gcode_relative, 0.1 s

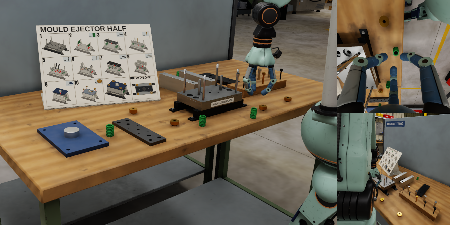R 190 228 996, 1 0 -100, -84 54 -1, 33, tips 0 -25 146, 22 13 146, -21 12 146. Base. Camera -606 1267 1380, 72 -60 -35, -63 -78 4

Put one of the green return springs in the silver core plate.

G91 G1 X-1.0 Y2.5 Z-8.5 A0.1 B0.1 C1.3 S33.4
